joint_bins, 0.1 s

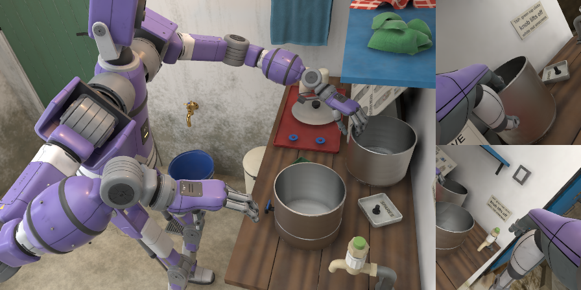R joints 147 108 -113 136 -98 57 -167, 379 -320 350, 29 10 -95, 90 30 31, 96, tips 15 -12 123, 21 106 124, 4 106 125, -13 107 122. L joints 73 45 -71 63 113 -21 -47, 655 245 121, 34 -21 -92, -78 48 -40, 31, tips 15 -24 124, 21 -70 125, 4 -70 125, -12 -71 122. Torso joints 504. Base. Camera 538 -721 921, -26 70 -66, 96 25 -12

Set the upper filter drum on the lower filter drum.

128 128 128 128 128 128 128 255 128 128 128 128 128 128 128 128 128 128 128 128 128 128 128 128 128 128 128 80 128 127 128 128 128 128 128 128 128 128 129 128 128 128 128 128
